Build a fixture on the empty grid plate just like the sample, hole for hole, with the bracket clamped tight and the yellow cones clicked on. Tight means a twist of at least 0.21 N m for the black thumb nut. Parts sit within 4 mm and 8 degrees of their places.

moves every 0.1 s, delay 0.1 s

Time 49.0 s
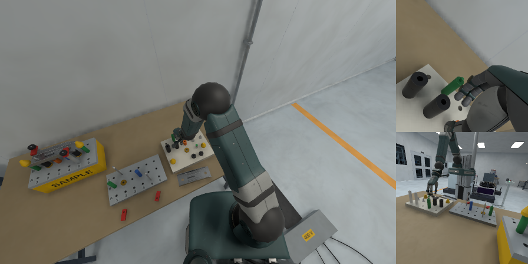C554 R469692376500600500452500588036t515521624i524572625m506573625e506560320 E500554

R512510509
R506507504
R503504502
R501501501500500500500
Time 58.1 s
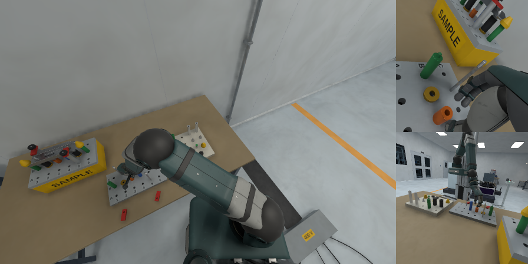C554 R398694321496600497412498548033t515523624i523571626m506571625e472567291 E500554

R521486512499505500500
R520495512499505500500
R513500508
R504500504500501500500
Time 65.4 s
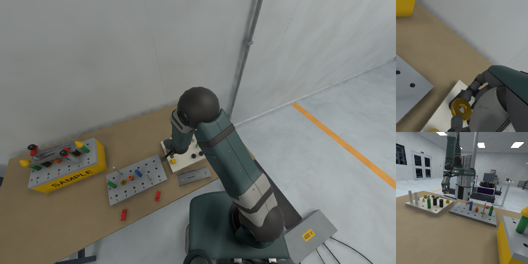C554 R447688349489599493445500584017t517524606i517568608m506544568e493555306 E500554

R453490469500489501500
R454491470500489501500m500500498
R456493472500490500500
R464501476499492500500
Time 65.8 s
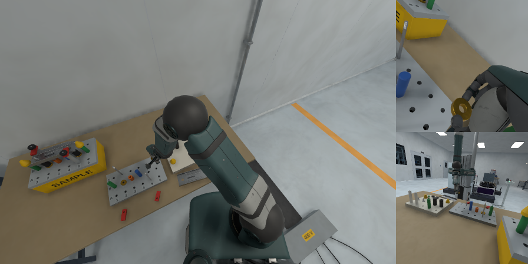C554 R428685337490599491432500573017t517524606i517568608m506544565e486555298 E500554

R475510483500495500500
R486523490500497501500
R493537495t500501499
R498547498i500497499m500500502
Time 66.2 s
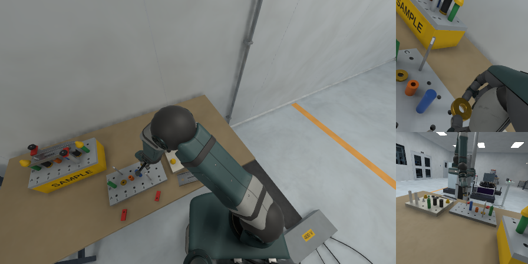C554 R418691331491599490427500568017t517524606i517568608m506544565e479563298 E500554

R500548499t499501499
R500540500i501496498
R500528500t499502499i501495498
R501518500m500500499
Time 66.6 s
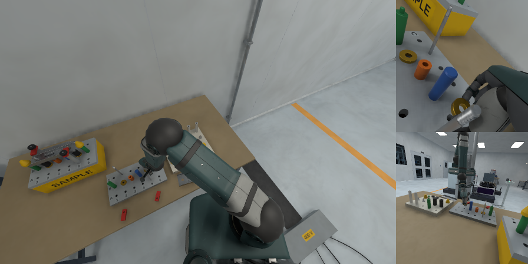C554 R418710330491599490427500568017t517524606i517568608m506544566e473577302 E500554

R501510500
R501504500t500501499i501497499
Rm500500501
Ri500497499m500500502
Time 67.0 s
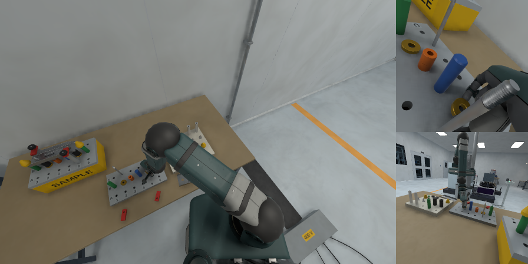C554 R418714330490599490427500568017t517524606i518568608m506544566e472579302 E500554

Ri500496499
hold
R500500500
R500502500500499499500
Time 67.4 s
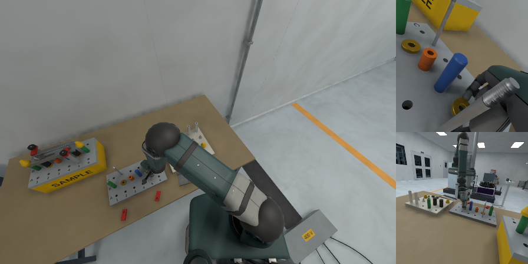C554 R418714330490599490427500568017t517524606i517568608m506544567e472579302 E500554

R500503500500498498500
R500503500
R500502500
R501502500
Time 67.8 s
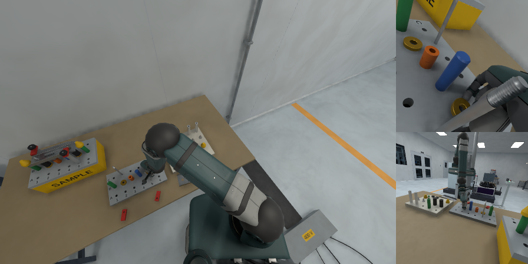C554 R418715330492599490426501567017t517524606i517568608m506544567e472580303 E500554

hold
hold
R500500500
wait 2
Rt500501500i500498500
Rt499500500i500499500
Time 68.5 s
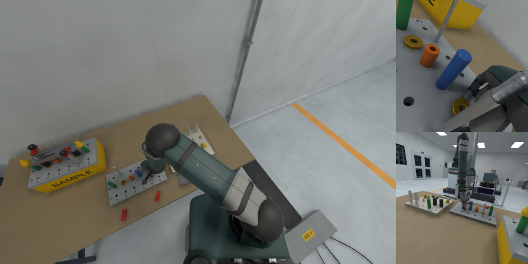C554 R418715330492599490426501567017t517524606i517568608m506544567e471580303 E500554

Rt500498500i500502500
Rt500495500i500504500
Rt499493501i499509499m500500502
Rt499495500i499509499m500500504
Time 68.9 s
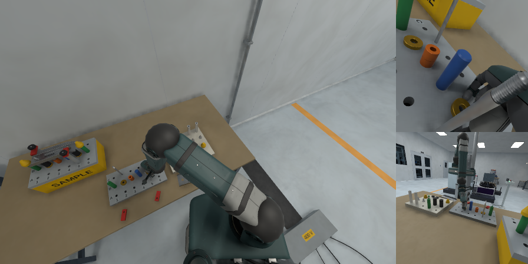C554 R418715330492599490426501567022t517521607i517571608m506544568e471580303 E500554

Rm500500505
Rt499499500i500501500
R500495500t500500499i500498500m500500503
R500485500
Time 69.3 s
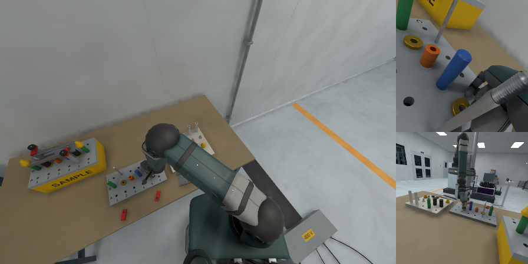C554 R418715330492599490426501567029t516517607i516578607m506544573e472580303 E500554

R500472500
R501462500
R501455500500500500500
R500453500
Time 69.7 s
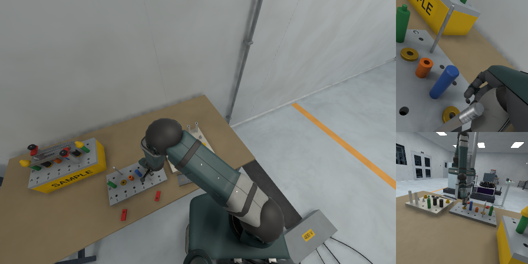C554 R418702330492599490426501567028t516518606i516576607m506544574e477567299 E500554

R500459500
R501471502
R503487505500501500500
R505504509
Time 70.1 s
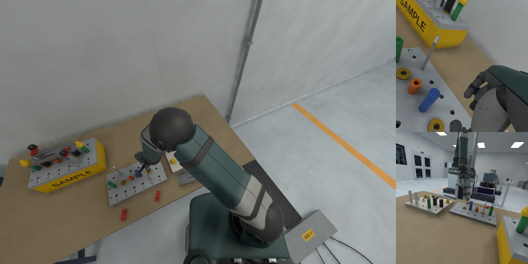C554 R418687331492599491426500568028t516518606i516576607m506544574e482558297 E500554

R508520514501502499500
R511531519501503499500
R512535519501503499500
R511531516
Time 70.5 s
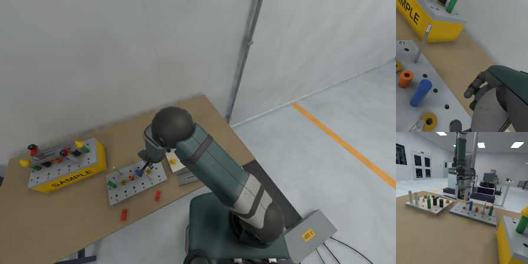C554 R422697337493599491429501570028t516518606i516576607m506544574e480566303 E500554

R508521511501502500500
R504509506
hold
R501500500
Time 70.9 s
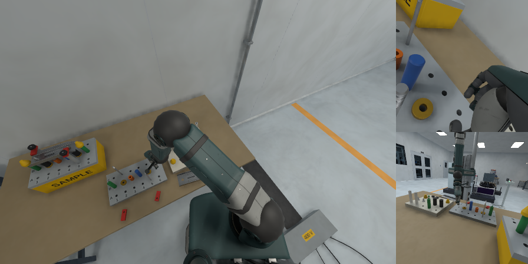C554 R425704341492599493430500572028t516518606i516576607m506544574e479571306 E500554

hold
Rt500499501i500501502m500500501
Rt501495508i500507510m500501511
Rt503486515i501518516m499513533
R500500500t499477515i505524513m499543546
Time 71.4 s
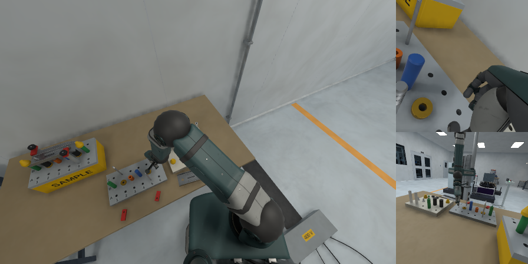C554 R425704341492599493430500572039t518512615i516586619m506545589e479571306 E500554

Rt498478508i506517506m501557536
Rt498486502i503506502m501547516
Ri504503500m501524502
Rt499497499i503503499m501509499
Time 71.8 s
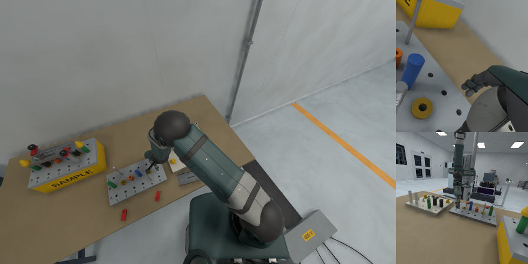C554 R425704341492599493430500572096t516490623i522604625m506603626e479571306 E500554

hold
hold
R506495509500501499500t500516501i500489500m500487500
R512489519501503499500t500518502
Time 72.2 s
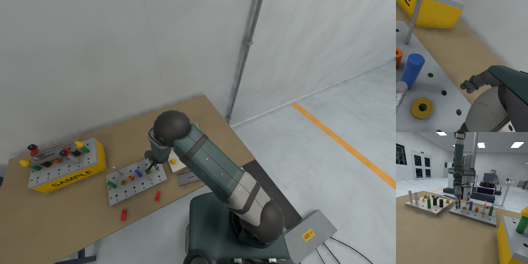C554 R426703342493599493431500572095t515492623i524600626m507603625e480570306 E500554

R518484530502504499500t500516501i500491499m500488500
R523481538502505498500t500513500i500490499m500488500
R527480543502506498500t500513500i500488500m500488500
R529480546502506498500t500513500i500487500m500488500
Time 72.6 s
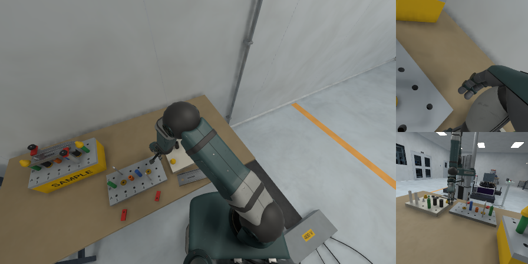C554 R434696357495600496436500577057t515513624i523584625m507585625e487565311 E500554

R530481547502506497500t500510500i500488500m500488500
R530482547502506497500t500499500i500499500m500499500
R529485546502506498500t500503500i500498500m500498500
R527487543502505498500t500499500
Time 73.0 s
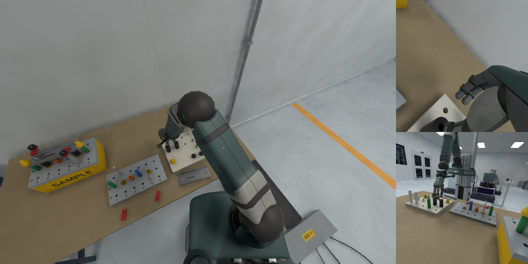C554 R446689376498600499443500582044t515519625i523577625m507578625e496563316 E500554

R521494533501504498500t500504500i500496500m500496500
R515501522t500502500i500496500m500496500
R508505512501501499500t500501500i501500500m500499500
R504504506t500505499i500498500m500498500
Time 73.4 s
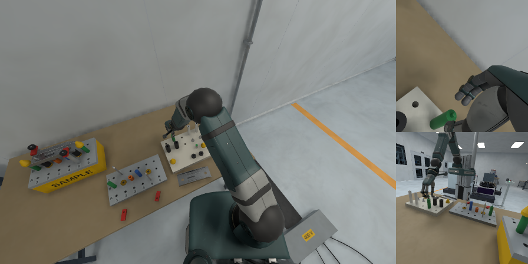C554 R453688387500600500446500584037t515522625i524573625m507574625e500564320 E500554

R502503502t500501500i500499500m500499500
Rt500505499i500497499m500497499
R501500500t500498500i500499500m500498500
hold
hold
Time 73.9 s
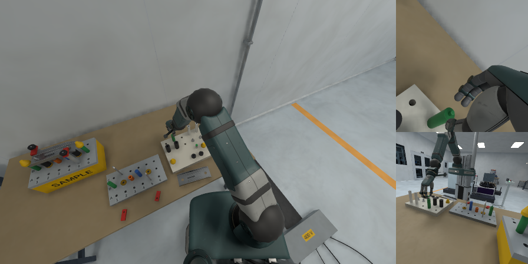C554 R453689387500600500446500584032t515524624i524571625m506571625e500565321 E500554

hold
R499508500
R499517500
R499521500
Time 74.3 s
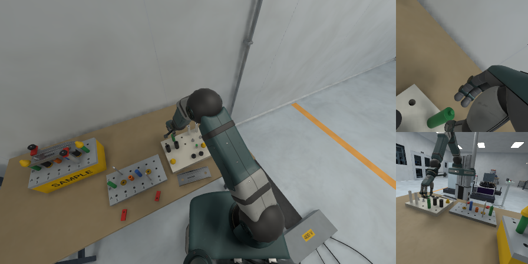C554 R453691387500600500446500584034t515522624i524571625m506571625e499568322 E500554

R499519500
R500511500
hold
hold
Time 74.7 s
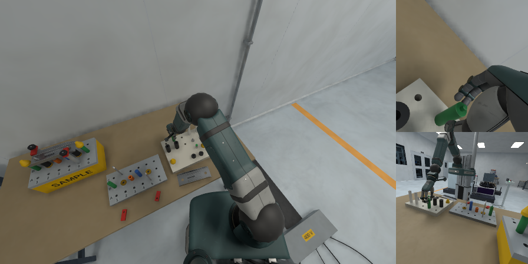C554 R453697387500600500446500584034t515522624i524571625m506571625e498571324 E500554

hold
Rt500504500i500496500m500495500
hold
Ri500496500m500495500
Rt500503500i500496500m500495500
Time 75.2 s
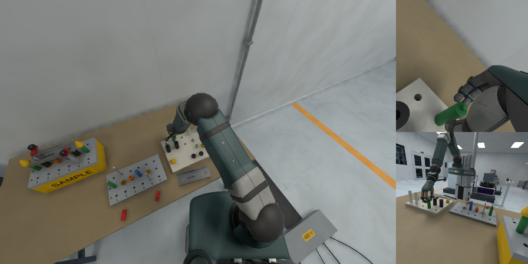C554 R453697387500600500446500584027t515526624i524568625m506567625e498571324 E500554

R500501500t500503500i500496500m500495500
Rt500503500i500495500m500495500
R500500500t500503500i500495500m500495500
Rt500504500i500495500m500495500
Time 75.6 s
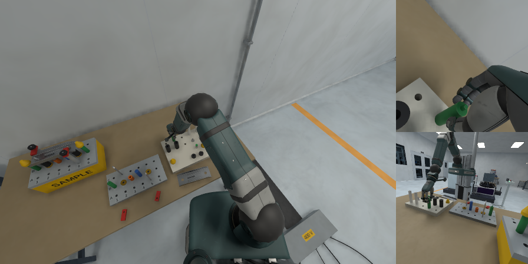C554 R453698387500600500446500584018t515528624i524563625m506561625e498572324 E500554

Rt500499500i500495500m500501500
Rt500503499i500499499m500498499
Rt501510498i499497499m500495498
Rt501513497i499496499m499494498
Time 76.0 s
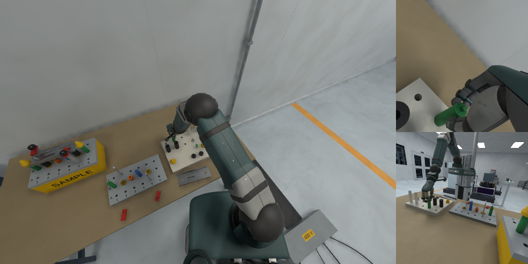C554 R453697387500600500446500584017t515528624i524560625m507560625e498571324 E500554

R500496500i499496499
R500489500i499494498m500494498
R500480498
R498473495500499500500
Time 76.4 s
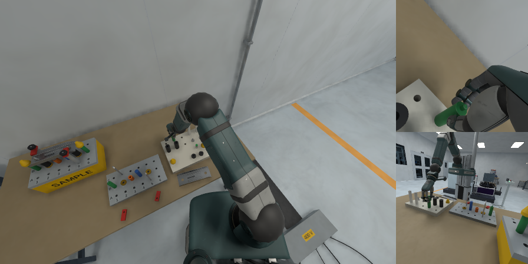C554 R453694387500600500446500584014t516530624i524560626m506559625e499568322 E500554

R494468488500498500500
R490467478500496500500
R487468470500495500500t501512497i499494498m499494497
R484470466499494500500t501513497
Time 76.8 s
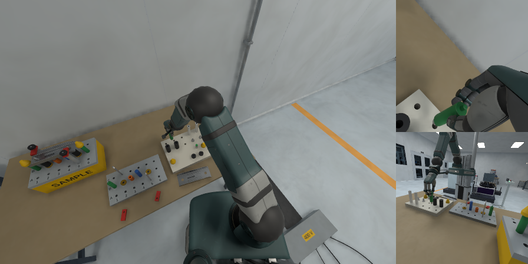C554 R450681380500600501443499582015t516530624i524560625m507559626e500557314 E500554

R482478462499493499500t501514496i498493498m499493497
R480490457499491499500t501516495i498492497m500492497
R479503455500491500500
R478514455500491500500
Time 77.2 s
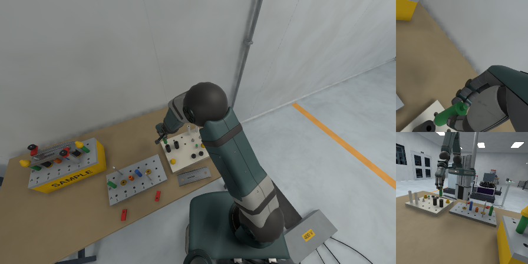C554 R442674364500600500434500575014t516530624i524560625m507558626e498550305 E500554

R478521456499491500500
R479525457499491500500
R481525460500492500500
R483525464500492501500
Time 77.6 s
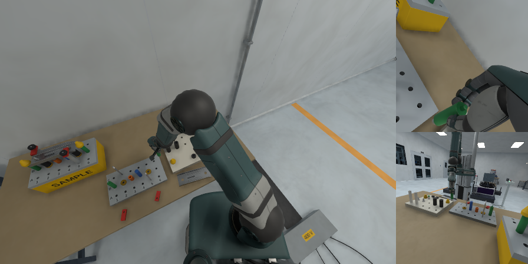C554 R434683346500600500424500566014t516530624i524560625m507558626e490554301 E500554

R487522472500494501500
R492518483
R496512491499498500500
R498507496
